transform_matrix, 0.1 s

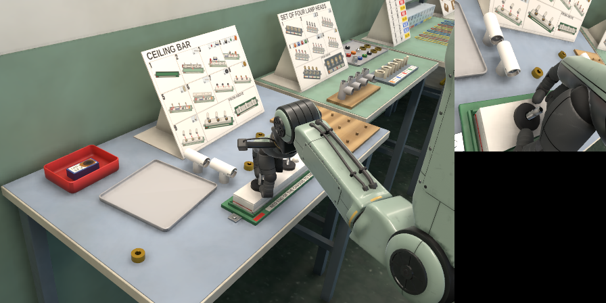R 440 -231 46, 0 0 -100, 66 -75 0, 28, tips 22 24 129, 23 89 131, 8 53 78, -13 50 70. Base. Camera 57 527 624, 47 -73 -50, -82 -57 7
matrix: 0.748 0.664 -0.004 0.440 0.664 -0.748 0.003 -0.231 -0.001 -0.005 -1.000 0.046; gripper: 0.028; thumb: 0.022 0.024 0.129; index: 0.023 0.089 0.131; middle: 0.008 0.053 0.078; ring: -0.013 0.050 0.070
base: 0.000 0.000 0.000

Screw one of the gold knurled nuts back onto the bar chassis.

matrix: 0.748 0.664 -0.003 0.441 0.664 -0.748 0.002 -0.229 -0.001 -0.004 -1.000 0.073; gripper: 0.030; thumb: 0.022 0.022 0.129; index: 0.022 0.090 0.131; middle: 0.008 0.053 0.085; ring: -0.013 0.048 0.077
